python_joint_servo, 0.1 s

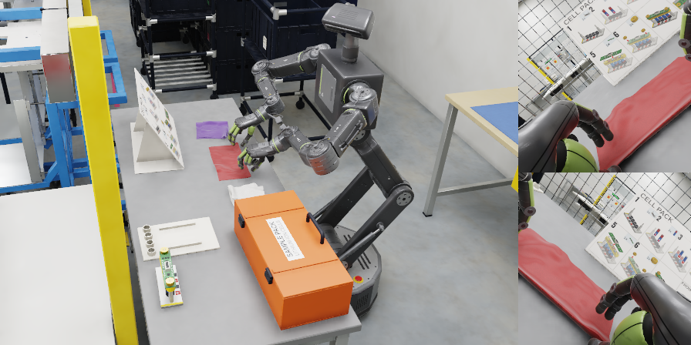R joints 56 44 -90 131 -3 -80 86, 435 -95 29, 37 5 -93, 92 13 37, 30, tips 15 24 125, 24 69 126, 6 69 125, -10 41 64, -22 39 59. L joints 73 45 -108 131 1 -76 97, 440 99 33, 35 -7 -93, -92 17 -36, 30, tips 15 -25 124, 24 -70 125, 6 -70 125, -10 -40 65, -22 -39 59. Torso joints 420. Base. Camera 911 1927 1257, -23 -80 -55, -97 25 3
right.servo_j([0.977, 0.770, -1.579, 2.291, -0.054, -1.399, 1.505])
right.gripper.move(0.030)
right.move_thumb(0.015, 0.024, 0.125)
right.move_index(0.024, 0.069, 0.126)
right.move_middle(0.006, 0.069, 0.125)
right.move_ring(-0.010, 0.041, 0.064)
right.move_little(-0.022, 0.039, 0.059)
left.servo_j([1.280, 0.779, -1.878, 2.290, 0.018, -1.323, 1.698])
left.gripper.move(0.030)
left.move_thumb(0.015, -0.025, 0.124)
left.move_index(0.024, -0.070, 0.125)
left.move_middle(0.006, -0.070, 0.125)
left.move_ring(-0.010, -0.040, 0.065)
left.move_little(-0.022, -0.039, 0.059)
torso.move(0.420)
base.move(0.000, 0.000, 0.000)

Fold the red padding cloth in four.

right.servo_j([0.975, 0.771, -1.579, 2.301, -0.056, -1.408, 1.504])
right.gripper.move(0.040)
right.move_thumb(0.015, 0.019, 0.125)
right.move_index(0.023, 0.074, 0.126)
right.move_middle(0.006, 0.074, 0.126)
right.move_ring(-0.010, 0.041, 0.065)
right.move_little(-0.022, 0.040, 0.060)
left.servo_j([1.279, 0.780, -1.877, 2.299, 0.016, -1.331, 1.697])
left.gripper.move(0.040)
left.move_thumb(0.015, -0.019, 0.124)
left.move_index(0.024, -0.074, 0.125)
left.move_middle(0.006, -0.074, 0.125)
left.move_ring(-0.010, -0.040, 0.066)
left.move_little(-0.021, -0.039, 0.059)
